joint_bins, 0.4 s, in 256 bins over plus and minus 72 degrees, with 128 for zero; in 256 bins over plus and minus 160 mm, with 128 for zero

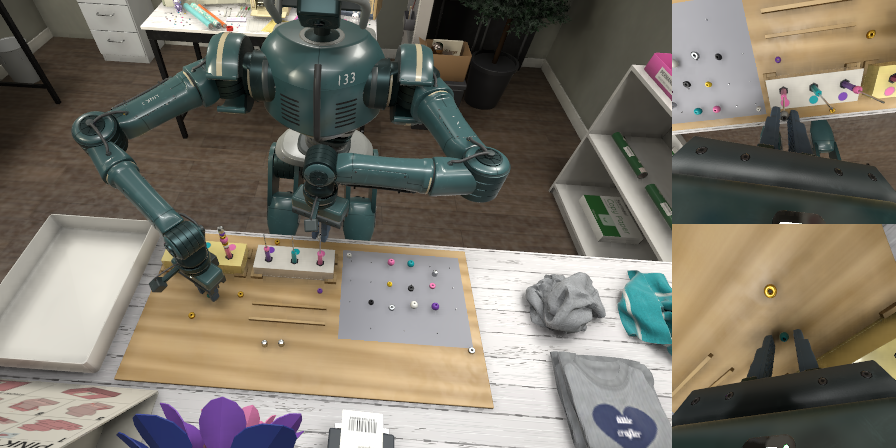R joints 80 49 -100 100 -99 74 82, 454 -234 831, 0 0 -100, -49 -87 0, 28. L joints 90 22 -89 113 -89 91 71, 358 26 965, 0 0 -100, -34 -94 0, 12. Torso joints 392. Base. Camera 886 74 1647, -64 -2 -77, -6 100 3

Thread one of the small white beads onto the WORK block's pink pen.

127 128 128 127 127 127 128 64 120 128 121 127 118 122 128 20 128 128 128 128
